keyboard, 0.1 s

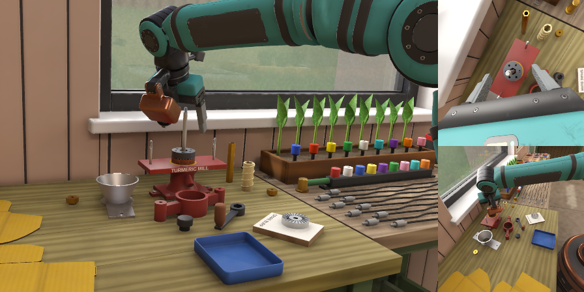R -67 207 1071, 17 90 41, 92 0 -39, 85. Camera 372, 2 23 97, 100 -7 0

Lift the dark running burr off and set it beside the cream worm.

> f12
